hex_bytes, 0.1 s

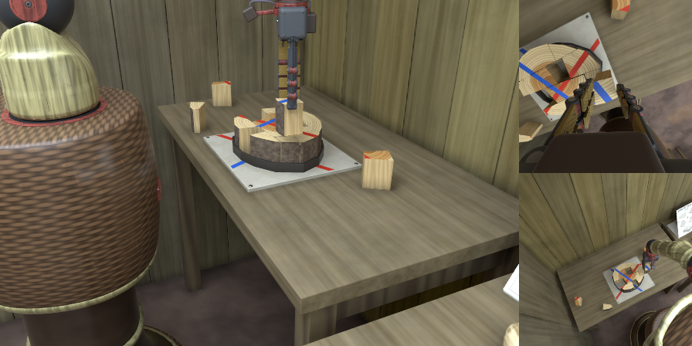R 60 304 972, 1 100 -1, 4 -1 -100, 42. Base. Camera 497, -1 44 90, 100 1 0

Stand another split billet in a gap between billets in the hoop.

7587187FE7FE80276AB8B800800800
